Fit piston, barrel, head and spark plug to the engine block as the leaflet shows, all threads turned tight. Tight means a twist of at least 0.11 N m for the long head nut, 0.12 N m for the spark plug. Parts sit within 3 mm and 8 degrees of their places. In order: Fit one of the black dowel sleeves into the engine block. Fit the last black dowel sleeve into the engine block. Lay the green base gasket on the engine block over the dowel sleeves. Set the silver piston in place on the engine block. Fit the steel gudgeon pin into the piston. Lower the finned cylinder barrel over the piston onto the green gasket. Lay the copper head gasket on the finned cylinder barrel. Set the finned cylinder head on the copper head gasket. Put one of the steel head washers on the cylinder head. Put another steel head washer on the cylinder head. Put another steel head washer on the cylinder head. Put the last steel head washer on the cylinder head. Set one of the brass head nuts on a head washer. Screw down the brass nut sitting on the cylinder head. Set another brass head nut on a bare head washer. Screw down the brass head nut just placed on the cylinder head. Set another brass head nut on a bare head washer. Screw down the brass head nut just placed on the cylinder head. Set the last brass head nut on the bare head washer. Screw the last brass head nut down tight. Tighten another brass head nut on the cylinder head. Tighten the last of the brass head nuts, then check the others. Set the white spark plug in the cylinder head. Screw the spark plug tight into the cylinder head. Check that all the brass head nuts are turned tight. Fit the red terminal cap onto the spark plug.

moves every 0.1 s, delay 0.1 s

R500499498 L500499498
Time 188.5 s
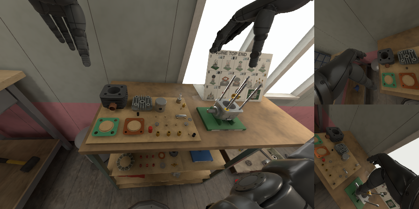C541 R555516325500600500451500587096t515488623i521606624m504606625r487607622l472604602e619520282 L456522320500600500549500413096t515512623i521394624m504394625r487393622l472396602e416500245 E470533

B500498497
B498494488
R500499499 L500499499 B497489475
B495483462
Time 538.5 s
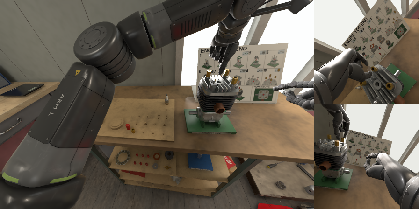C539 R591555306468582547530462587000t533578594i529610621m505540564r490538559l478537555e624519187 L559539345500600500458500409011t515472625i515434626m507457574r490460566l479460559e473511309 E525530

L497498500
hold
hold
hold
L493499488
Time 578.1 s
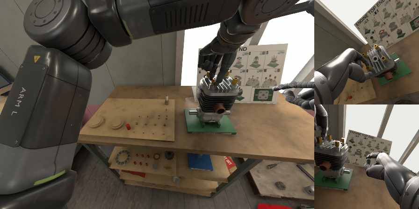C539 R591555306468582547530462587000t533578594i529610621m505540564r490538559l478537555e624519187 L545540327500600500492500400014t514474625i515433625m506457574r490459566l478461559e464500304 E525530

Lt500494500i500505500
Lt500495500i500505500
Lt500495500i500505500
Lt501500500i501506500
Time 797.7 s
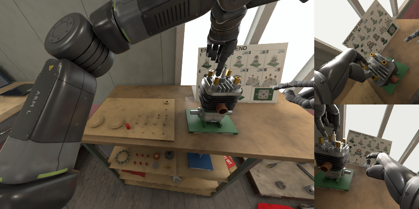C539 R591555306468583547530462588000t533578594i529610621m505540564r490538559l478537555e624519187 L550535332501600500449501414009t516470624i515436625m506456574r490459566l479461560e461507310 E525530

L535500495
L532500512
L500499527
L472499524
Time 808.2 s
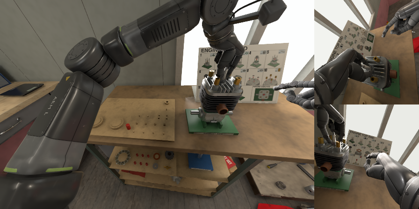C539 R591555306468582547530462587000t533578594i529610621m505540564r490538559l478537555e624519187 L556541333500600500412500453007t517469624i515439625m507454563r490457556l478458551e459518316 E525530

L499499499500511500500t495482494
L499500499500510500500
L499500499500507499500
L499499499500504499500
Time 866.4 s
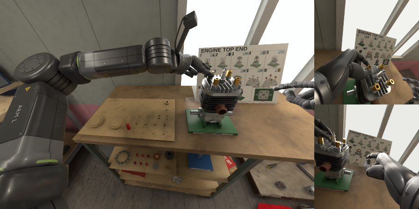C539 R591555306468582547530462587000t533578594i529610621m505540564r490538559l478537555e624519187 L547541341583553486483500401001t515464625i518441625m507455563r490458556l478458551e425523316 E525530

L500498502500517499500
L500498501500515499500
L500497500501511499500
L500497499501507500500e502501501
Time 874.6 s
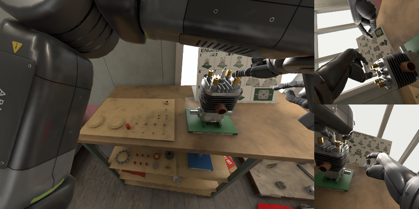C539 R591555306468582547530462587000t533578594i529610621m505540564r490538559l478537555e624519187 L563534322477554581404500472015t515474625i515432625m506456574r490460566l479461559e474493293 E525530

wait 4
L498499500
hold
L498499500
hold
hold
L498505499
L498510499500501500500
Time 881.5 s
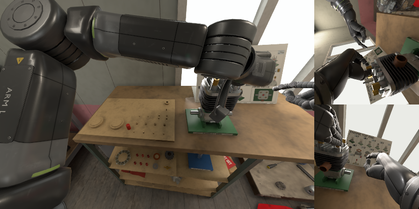C539 R592555306468582547530462587000t533578594i529610621m505540564r490538559l478537555e624519188 L562540323522554581404500527004t518465624i515437626m507455562r490457556l478458551e452501307 E525530

Lt499508500i500495499m500501504r500501504l500501503
Lt498509500i500497499
Lt498506500m500501508r500502507l501502506
Lm500501507l500501503
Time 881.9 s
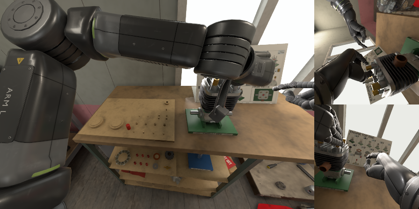C539 R591555306468582547530462587000t533578594i529610621m505540564r490538559l478537555e624519187 L562540323522554581404500527013t516473624i515432625m507456566r490458559l478459554e452501307 E525530

Lm500502504r500500503l500500503
Lm500500502r500500502l500500502
Lm500500502r500500502
hold
L498496499m500499502r500500502l500500501
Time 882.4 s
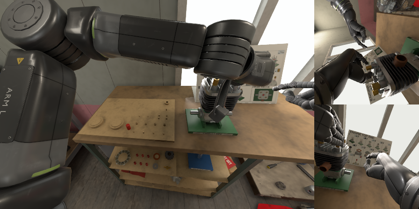C539 R591555306468582547530462587000t533578594i529610621m505540564r490538559l478537555e624519187 L562540323522554581404500527014t515474624i515432625m507457572r490459564l478460558e452501307 E525530

L498490498
L498481497
L498474496l501501501
L498468498500502500500
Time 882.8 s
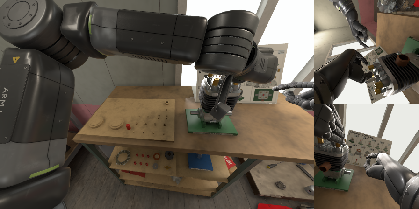C539 R591555306468582547530462587000t533578594i529610621m505540564r490538559l478537555e624519187 L561537323522554581404500527014t515474624i515432625m507457574r490459566l478460559e451500306 E525530

L498464503499505501500
L498473511497510502500
L499492518495517503500
L499510523494521503500
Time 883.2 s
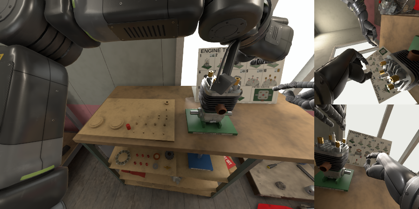C539 R591555306468582547530462587000t533578594i529610621m505540564r490538559l478537555e624519188 L561524325529557577407499536014t515474624i515432625m507457574r490459566l479461560e448501307 E525530

L500515526494523503500
L500514524495522503500
L500513522496521503500
L500511518496518503500
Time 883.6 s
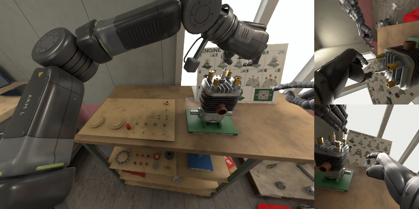C539 R592555306468582547530462587000t533578594i529610621m505540564r490538559l478537555e624519187 L563531334547565560422499562014t515474624i515432625m507457574r490459566l479461560e448518317 E525530

L500508513497514502500
L500504508498509501500
L499502503
Le501498499
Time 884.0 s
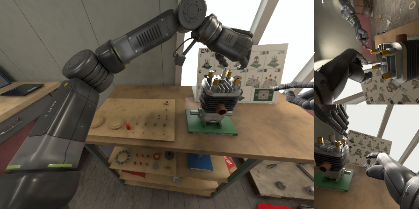C539 R591555306468582547530462587000t533578594i529610621m505540564r490538559l478537555e624519187 L563534339555568548434500575014t515474624i515432625m507457574r490459566l479461560e452525320 E525530

L498499499501500500500
hold
hold
L499504499
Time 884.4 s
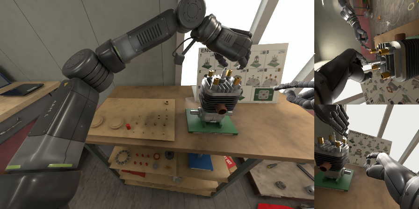C539 R591555305468582547530462587000t533578594i529610621m505540564r490538559l478537555e624519187 L563534338555568549434500575014t515474624i515432625m507457574r490459566l479461560e451524320 E525530

L498510499
L498514500
L498512500
L499508499
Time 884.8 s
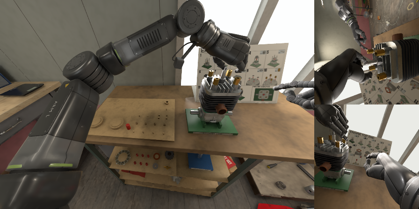C539 R591555306468582547530462587000t533578594i529610621m505540564r490538559l478537555e624519187 L563537339555568549434500575014t515474624i515432625m507457574r490459566l479461560e450525320 E525530

hold
hold
hold
L498498500t500496500i500504500
L497498500
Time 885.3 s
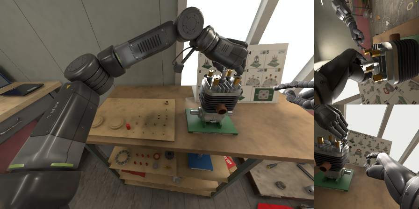C539 R591555306468582547530462587000t533578594i529610621m505540564r490538559l478537555e624519187 L563540338555568549434500575014t515474624i515432625m507457574r490459566l479461560e450527321 E525530

Li500504500
Lt500497500i500505500
hold
Lt499497500i500505500
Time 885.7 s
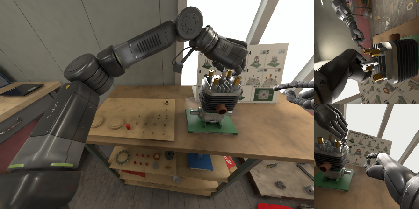C539 R591555306468582547530462587000t533578594i529610621m505540564r490538559l478537555e624519187 L563540339555568549434500575008t515469624i515437625m507456574r490459566l479461560e450527321 E525530

Lt500497500i501505500
Li500501500
Lt500497499i501505498r500500499
Lt501489496i502513495m500500498r500500497l500500498
Lt502481493i504521492m500500497
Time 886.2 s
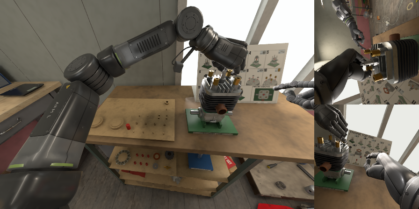C539 R591555306468582547530462587000t533578594i529610621m505540564r490538559l478537555e624519187 L563540339555568549434500575003t515467624i516441625m507456574r490459565l479461559e450527321 E525530

Lt502479492i504522491m500500497r500500497l501500497
Lm500500497r500500497
Lm500500497l501499497
Lm500500497r500500497
L498499500500501500500m500500497l500500498
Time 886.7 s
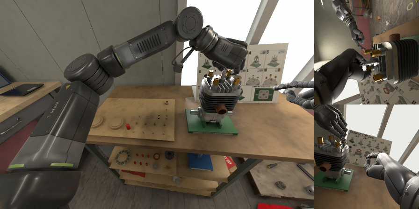C539 R591555306468582547530462587000t533578594i529610621m505540564r490538559l478537555e624519187 L563540338555568549434500575002t515466624i516443625m507456569r491459561l479460555e450527321 E525530

L498498500500504500500t503479492m500500497r499500497l500500498
L497498500500508500500
L497499501500512500500m500500497r500499497l500499498
L497499501500514500500
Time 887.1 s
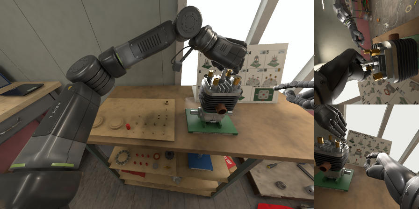C539 R591555306468582547530462587000t533578594i529610621m505540564r490538559l478537555e624519187 L563540339557568546438500578001t515466624i516442625m507456566r490460559l479460553e451528321 E525530

L497499501500514500500
L498499500500512500500t502481493m500499498r499499499l500499499e510505500
L498499500500509500500
L498499499500506500500
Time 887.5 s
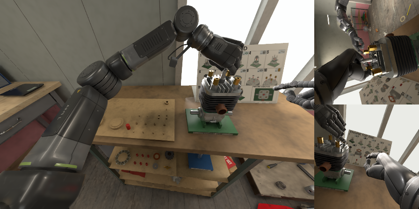C539 R591555305468582547530462587000t533578594i529610621m505540564r490538559l478537555e624519187 L563539339565568534453500588001t516465623i516442625m507456564r490459557l479459552e455532322 E525530

hold
hold
L498499499500503500500
L498499499500506500500
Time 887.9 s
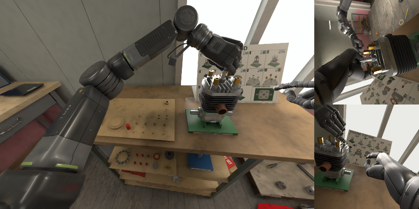C539 R591555305468582547530462587000t533578594i529610621m505540564r490538559l478537555e624519187 L563539339566568531458500591001t517465623i516442625m507455563r490458556l478458551e456532322 E525530

L498499500500509500500
L498499501500511500500
L498499500500510500500
L498499500500507500500t499482493i504523490r500499499
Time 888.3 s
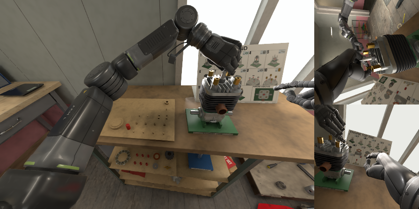C539 R591555305468582547530462587000t533578594i529610621m505540564r490538559l478537555e624519187 L563539339569568523468500595001t517465623i516442626m507455563r490458556l478458551e460533322 E525530

L499499500500504500500
hold
L499500500
hold
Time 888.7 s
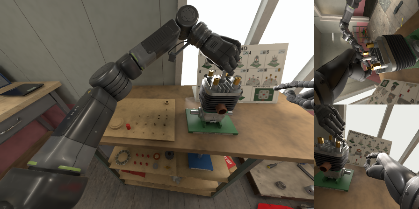C539 R591555305468582547530462587000t533578594i529610621m505540564r490538559l478537555e624519187 L563539339571568519474500597001t518465623i519443625m507455563r490457556l478458551e463534321 E525530

Li501520491
L499500500t499490497i500510496
L499498500t501500500i501500500
L499497500t501501500i501499500
Lt500501500i500499500
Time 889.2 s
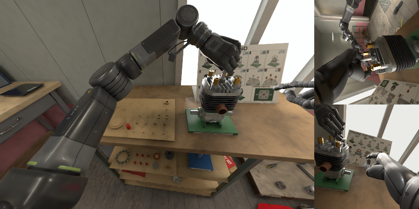C539 R591555306468582547530462587000t533578594i529610621m505540564r490538559l478537555e624519187 L563539339570569519474500597004t518467624i519442625m507455563r490457556l478458551e463533321 E525530

L498496499t499502500i500499500
L498495499t499502500i500498500
L498490499t498509500i499489500m500501504r500500503l500500502
L498483499i498489500m500501506r500501503l500501503
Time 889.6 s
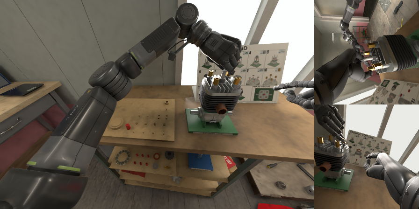C539 R591555305468582547530462587000t533578594i529610621m505540564r490538559l478537555e624519187 L562538339571568519475500597007t517470624i519440625m507455563r490457556l478458551e463533321 E525530

L498478498499497501500t498506500i497492500m499500506r500502507l501502506
L497480496498493504500m499500506r500501504e502482495
L496483494496488508500m500500505l500500503e496479493
L495484492495483511500m500501504r500500502l500500502
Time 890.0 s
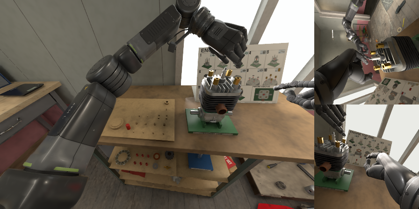C539 R591555305468582547530462587000t533578594i529610621m505540564r490538559l478537555e624519187 L562530338565573522466501594019t515477624i516430625m506456572r490459562l479460557e464526319 E525530

L495484491494480513500m500500502
L494485491494479513500m500500501r500500502l501501502
L488487491494481511500m500500501r500500502
L477491494494485508500
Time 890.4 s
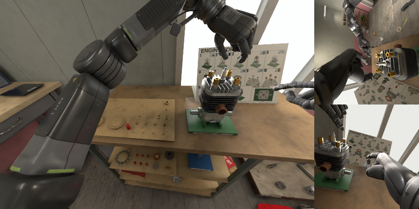C539 R591555306468582547530462587000t533578594i529610621m505540564r490538559l478537555e624519187 L559525335544584531442500581019t515477624i516430625m506457574r490459565l479461559e462517316 E525530

L463496496494488506500
L451502497494489505500e454499503
L445509497494490504500e445503502
L446519497493490503500
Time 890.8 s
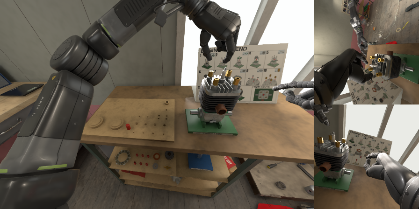C539 R591555306468582547530462587000t533578594i529610621m505540564r490538559l478537555e624519187 L544526334534589531431502572019t515477624i516430625m506457574r490459565l479461560e451516316 E525530

L450527498493489504500
L453530498493489504500
L453532498493489504500e452516494
L453532498492489504500
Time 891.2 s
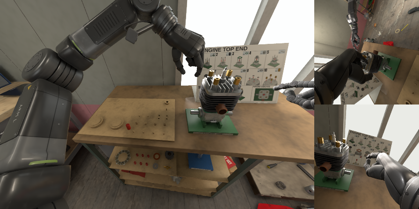C539 R591555306468582547530462587000t533578594i529610621m505540564r490538559l478537555e624519187 L524536333525593526420504560019t515477624i516430625m506457574r490459565l479461560e430521316 E525530

L453530498493489504500
L453532498493489504500
L454532498493489504500
L453533499492489504500e462519482
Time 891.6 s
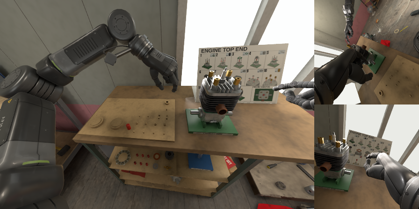C539 R592555306468582547530462587000t533578594i529610621m505540564r490538559l478537555e624519187 L505550332517596520412505547019t515477624i516430625m506457574r490459565l479461560e412529312 E525530

L453532498493489504500
L454530498493489504500
L454531498493489504500
L453532499493489504500
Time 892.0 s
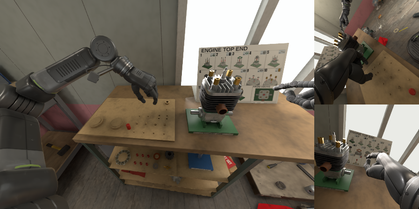C539 R592555306468582547530462587000t533578594i529610621m505540564r490538559l478537555e624519187 L486563331509599512405505532019t515477624i516430625m506457574r490459565l479461560e396537304 E525530

L454532498493489504500
L456530498493489504500
L461526498494490504500
L470520499496493503500
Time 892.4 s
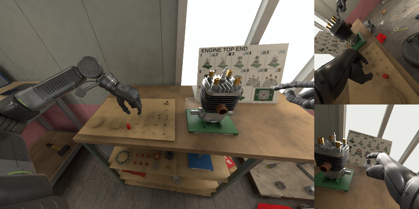C539 R592555306468582547530462587000t533578594i529610621m505540564r490538559l478537555e625519187 L466577330502600503401502515019t515477624i516430625m506457574r490459565l479461560e382547290 E525530

L482512499498496502500
L492505499
hold
hold
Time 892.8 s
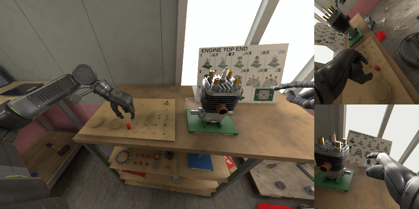C539 R592555306468582547530462587000t533578594i529610621m505540564r490538559l478537555e625519187 L461581330500600501401500511019t515477624i516430625m506457574r490459565l479461560e380549287 E525530

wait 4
L502499499
hold
hold
hold
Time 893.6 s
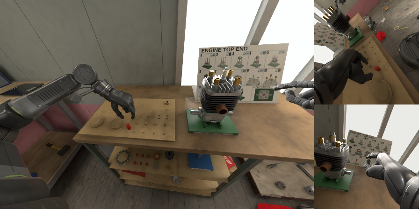C539 R592555306468582547530462587000t533578594i529610621m505540564r490538559l478537555e625519187 L461581330500600501401500511019t515477624i516430625m506457574r490459565l479461560e380549288 E525530

L499505493
L498512487
L497516487499499500500
L498517491
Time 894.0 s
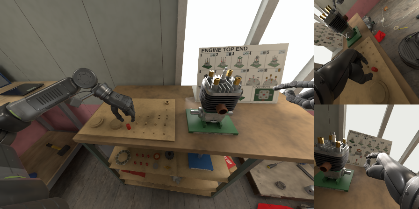C539 R592555306468582547530462587000t533578594i529610621m505540564r490538559l478537555e625519187 L461584327500600501401500511019t515477624i516430625m506457574r490459565l479461560e379550286 E525530

L499516496
L500514498
L500508499
hold
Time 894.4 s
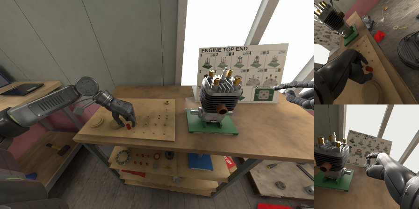C539 R592555306468582547530462587000t533578594i529610621m505540564r490538559l478537555e625519187 L461591326500600500401500510019t515477624i516430625m506457574r490459565l479461560e378551284 E525530

hold
Lt500499501i500503500
Lt500496501i500505500
Lt500496500
Lt500494500i500505500
Lt500494500i500505500
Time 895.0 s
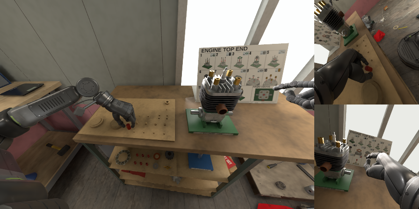C539 R592555306468582547530462587000t533578594i529610621m505540564r490538559l478537555e625519187 L461591326500600500401500510014t515474625i516434625m506457574r490459565l479461560e377551283 E525530

Li500505500
Lt499495500i500505500
Lt499495500i500506500
Lt500496499i500504499
